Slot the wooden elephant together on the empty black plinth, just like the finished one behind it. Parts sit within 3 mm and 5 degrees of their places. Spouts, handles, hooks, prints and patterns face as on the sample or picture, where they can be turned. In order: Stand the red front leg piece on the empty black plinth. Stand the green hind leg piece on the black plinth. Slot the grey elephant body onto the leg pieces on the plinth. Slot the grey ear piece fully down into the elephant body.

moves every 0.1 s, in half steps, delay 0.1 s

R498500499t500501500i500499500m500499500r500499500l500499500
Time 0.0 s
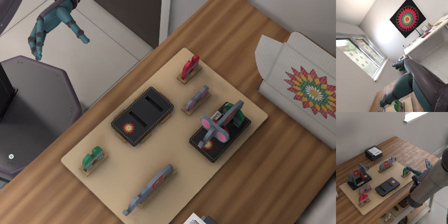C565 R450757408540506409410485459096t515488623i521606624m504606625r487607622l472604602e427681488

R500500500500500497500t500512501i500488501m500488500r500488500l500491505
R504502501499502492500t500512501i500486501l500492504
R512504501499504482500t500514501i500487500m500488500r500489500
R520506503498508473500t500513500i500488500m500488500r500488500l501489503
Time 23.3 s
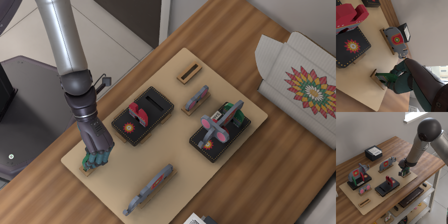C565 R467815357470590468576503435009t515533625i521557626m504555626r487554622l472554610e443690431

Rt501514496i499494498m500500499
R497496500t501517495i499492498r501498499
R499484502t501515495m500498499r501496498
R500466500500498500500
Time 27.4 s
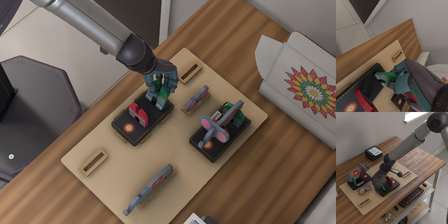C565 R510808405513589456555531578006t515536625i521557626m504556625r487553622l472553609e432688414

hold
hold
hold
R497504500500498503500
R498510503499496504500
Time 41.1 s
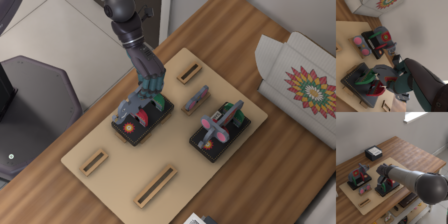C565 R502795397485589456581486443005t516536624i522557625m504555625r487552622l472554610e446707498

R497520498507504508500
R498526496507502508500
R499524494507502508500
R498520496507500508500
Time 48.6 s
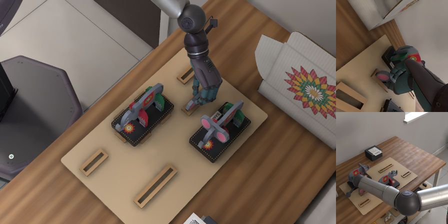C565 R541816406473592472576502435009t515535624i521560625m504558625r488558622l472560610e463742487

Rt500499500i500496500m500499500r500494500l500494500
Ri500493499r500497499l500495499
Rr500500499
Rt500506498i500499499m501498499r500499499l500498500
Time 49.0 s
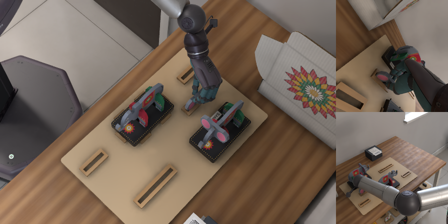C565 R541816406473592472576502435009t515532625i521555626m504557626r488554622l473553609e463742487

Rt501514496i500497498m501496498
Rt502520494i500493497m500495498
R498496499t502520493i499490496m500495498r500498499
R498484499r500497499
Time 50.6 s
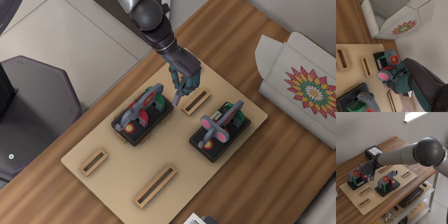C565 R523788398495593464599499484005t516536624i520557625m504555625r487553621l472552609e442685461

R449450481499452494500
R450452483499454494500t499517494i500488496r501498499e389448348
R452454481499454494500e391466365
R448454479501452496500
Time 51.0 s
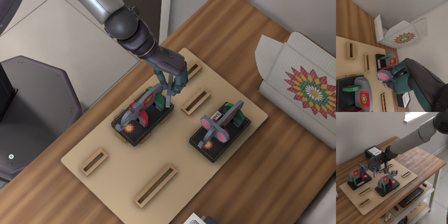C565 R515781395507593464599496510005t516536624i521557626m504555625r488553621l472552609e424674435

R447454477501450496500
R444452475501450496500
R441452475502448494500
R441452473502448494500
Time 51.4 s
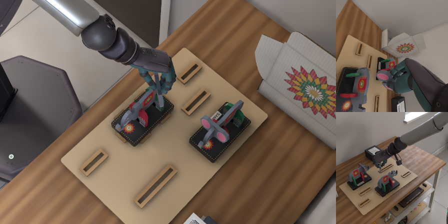C565 R506773391521592468591494541005t516536625i521556626m504555625r488553621l472552609e408672421

R441454473501448496500
R441456473501448496500
R441464473501448496500
R441478473501448496500
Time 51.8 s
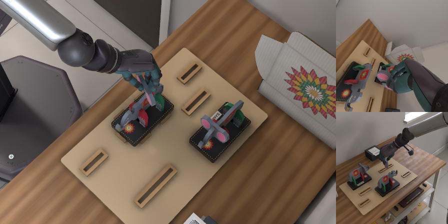C565 R498766388531592474578492563005t516536625i521556626m504555625r488553621l472552609e399671416

R441502473501448496500
R448532476501454496500
R460568483501466498500
R477588490501480498500
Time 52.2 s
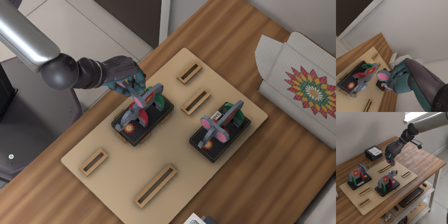C565 R490770384538591484558490580005t516536625i521556626m504555625r488553621l472552609e396675408

R490584497
R496562502
R498534503
hold
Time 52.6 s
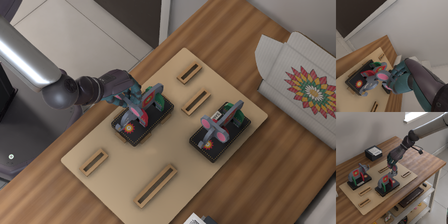C565 R489781383539591486555489583005t516536625i521556626m504555625r488553621l472552609e397681401

hold
hold
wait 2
Rt498517493m501494497
hold
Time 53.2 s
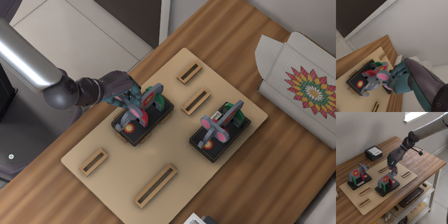C565 R489782384539591485555489583005t516536625i521556626m504555625r488553621l472552609e397681400

hold
hold
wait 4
R500502503502502497500
R502506501502504494500
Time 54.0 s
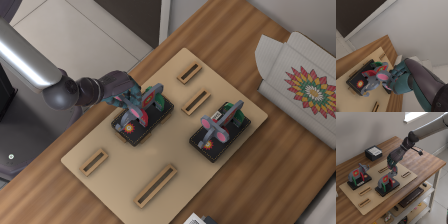C565 R489782384539591486555489583005t516536624i521556626m504555625r488553621l472552609e397681400

R502508501502504494500
R499508502
R500510503
R502514504e509506494
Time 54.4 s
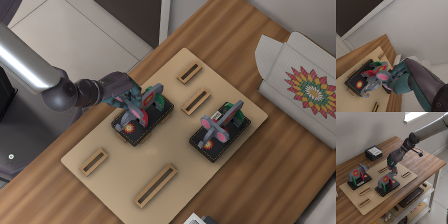C565 R490783384541590486556487581005t516536624i521556626m504555625r488553621l472552609e396682398

R502516504
R502518507
R502520507
R502522507
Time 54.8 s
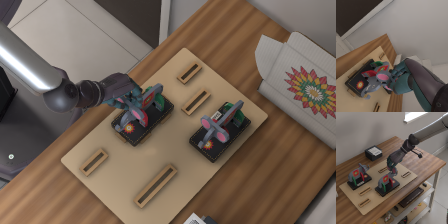C565 R490786384541590485557487581005t515535624i521556625m504555625r488553621l472552609e398683397

R504522508
R504522508498500503500
R504520508494500505500
R504518508491500508500
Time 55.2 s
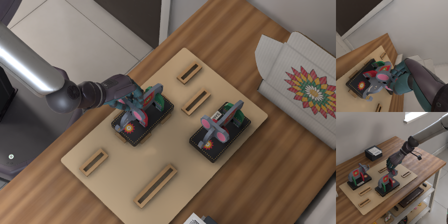C565 R491789385540590484557489582005t515535624i521556625m504555625r488553621l472552609e399685396

R504516508491500508500
R502514507491500508500t500517494r500498499
R501512506491500508500
R499512504492500507500
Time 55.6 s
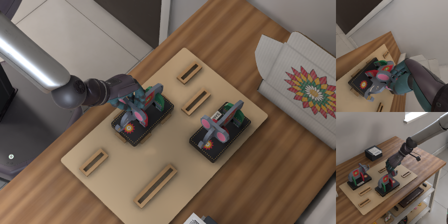C565 R492791385536591480557495582005t515535624i521555625m504554625r488553621l472552609e402684399

hold
R500510503498500503500
hold
hold
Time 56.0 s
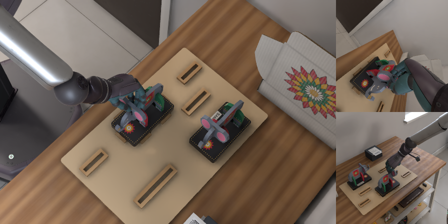C565 R492792386534591478557498582005t514535624i521555625m504554624r488553621l472552609e403683400

R499506502t502518494m500495498
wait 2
R501504506490500510500
R502504507480500520500t503518494
R507504510469500527500
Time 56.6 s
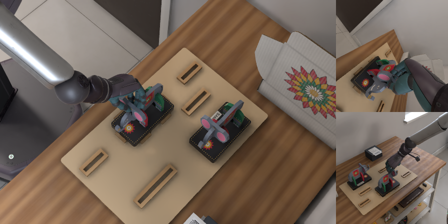C565 R492792386531591474557504582005t514535624i521555625m504554624r488553621l472552609e405681403

R506504512467500530500
R507504510467500530500
R506504509468500529500
R504504505477500520500
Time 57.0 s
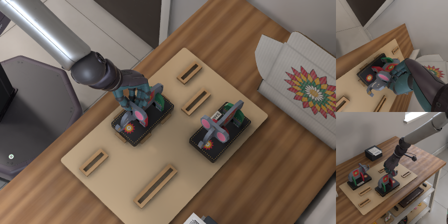C565 R492792387516589458555528579005t514533625i521554625m504553624r488552620l472552609e415677415

R500502503485500514500
Rt503520493i499492496m500498499
hold
R497502500
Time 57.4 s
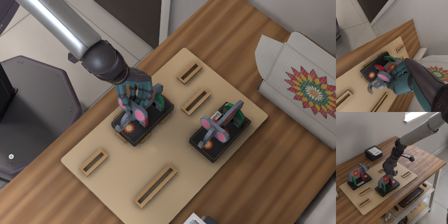C565 R493792387511587452553536577005t515534625i521555625m504553624r488552620l472552609e418676419

hold
hold
R496500499513500490500
R492498497523500480500
R490496493532500471500
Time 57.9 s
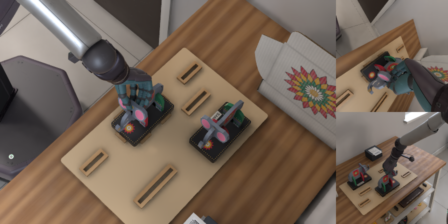C565 R493792387513588454554533578005t514534624i520555625m504554624r488552621l472552609e416677416

R489496492537500468500
R490496490538500466500
R490498490538500466500e438540416
R490498490538500466500t504518494i500489496m501495498r500498499
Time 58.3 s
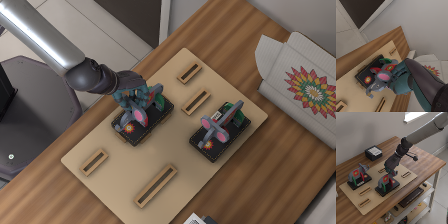C565 R492792386528592472557508582005t515535624i520556625m504555625r488553621l472552609e405681403

R490498490535500467500
R492498491532500471500
R490498493525500477500t503516494r501496498
R494498495516500485500
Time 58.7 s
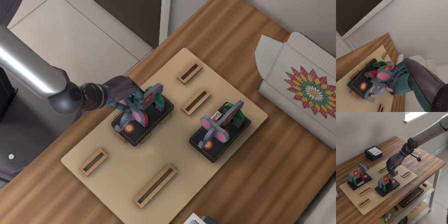C565 R491791385544589489556482581005t516536624i522557625m505555625r488554621l472552609e397689392

R496498499510500490500
hold
hold
Rt501516495r500497499
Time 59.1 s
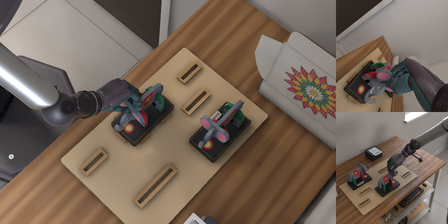C565 R491791385549587494555475580005t516536624i522557625m505555625r488553621l472552609e395691389

hold
hold
R500502503492500507500
R502504504484500515500
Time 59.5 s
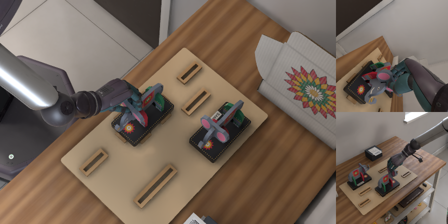C565 R491791385549587494555475580005t516536624i522557625m505555625r488553621l472552609e395691390

R502506507478500519500
R502510507480500517500
R501510506484500515500
R500512503487500510500
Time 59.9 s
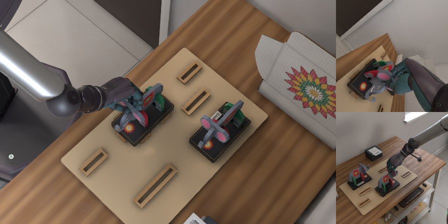C565 R491792385540590484557490582005t516535624i522556625m505554625r488552621l472552609e400686395

R502510504491500508500
R500510503
hold
R499510502
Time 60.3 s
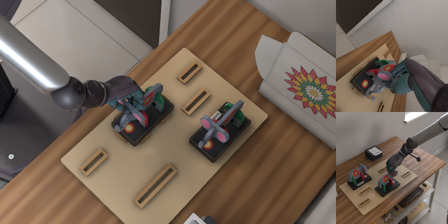C565 R491792385537591480557495582005t515535624i521556625m505554625r488552621l472552609e402684398

hold
hold
R501510506490502510500
R504508508480506520500
R506508509472508527500
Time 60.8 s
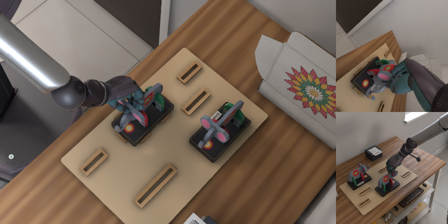C565 R491792385534591478558498582005t515535625i521555625m505554625r488551620l472552609e404683400

R506508509472510527500
R504508505479508522500t503519494i499491497m500497499r500501501
hold
R500508500492502507500
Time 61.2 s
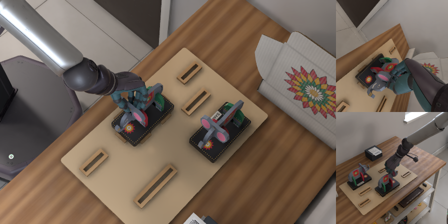C565 R492792386521591464560517578005t515533625i521554624m505552624r488551621l472552609e411678410

Rt503521493i499493497m500498499r500499500
hold
hold
hold
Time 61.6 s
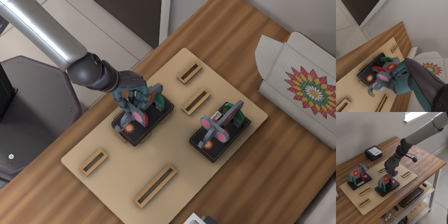C565 R492792386519590462560520577005t515533625i520554624m504553624r488551621l472552609e411678411

R495504496512496491500
R494500495520492483500t503516495i500495498m500498499
R492498491528490476500t501505499i500498500m500499500
R492496491528490473500t500498500i500501500m500501500r500501500l500501500
R493492492528492473500t500496500i500502500m500503500r500503500l500504500
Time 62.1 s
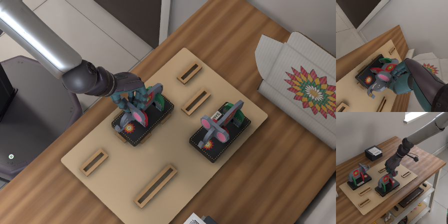C565 R491792386528592472558507581006t515533625i520555625m504553625r488551621l472552609e405682402

R494488495527494475500t500495500i500504500m500505500r500505500l500506500e460532447
R495486496519496482500t500497499i500507500m500508500r500509500l500511500
R497490498511498488500t500500499r500509500
Ri501503501m500504501l500507500
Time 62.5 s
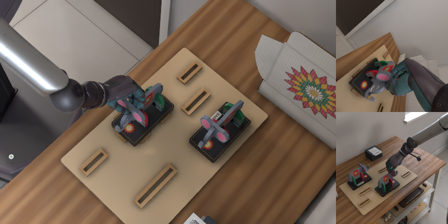C565 R491791385540590485555489582017t515528625i520560625m504560625r488559621l472561609e400686396

Rt500502500l500503500
hold
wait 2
R499498502501498498500t500506500i500494500m500495500r500496500l500494500
R497498500504498498500
